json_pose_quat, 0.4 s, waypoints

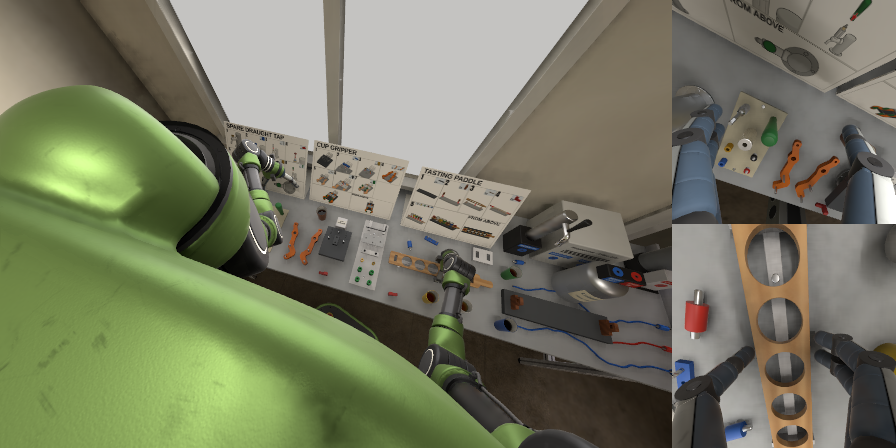R 551 -184 28, 2 -9 -100, -95 -30 1, 65, tips 0 -41 146, 12 41 147, -12 41 147. L 438 591 155, 4 3 -100, 64 -77 0, 126, tips 0 75 145, 12 -74 147, -12 -74 147. Base. Camera 85 38 990, 37 25 -89, 57 -82 0
{"right": {"position": [0.551, -0.184, 0.028], "rotation": [0.031, 0.807, -0.589, 0.033], "gripper": 0.065, "thumb": [0.000, -0.041, 0.146], "index": [0.012, 0.041, 0.147], "middle": [-0.012, 0.041, 0.147]}, "left": {"position": [0.438, 0.591, 0.155], "rotation": [0.008, -0.940, -0.340, -0.021], "gripper": 0.126, "thumb": [0.000, 0.075, 0.145], "index": [0.012, -0.074, 0.147], "middle": [-0.012, -0.074, 0.147]}, "base": [0.000, 0.000, 0.000]}

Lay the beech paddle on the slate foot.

{"right": {"position": [0.551, -0.184, 0.024], "rotation": [0.031, 0.807, -0.589, 0.034], "gripper": 0.042, "thumb": [0.000, -0.036, 0.145], "index": [0.012, 0.033, 0.147], "middle": [-0.012, 0.033, 0.147]}, "left": {"rotation": [0.008, -0.940, -0.340, -0.022]}}
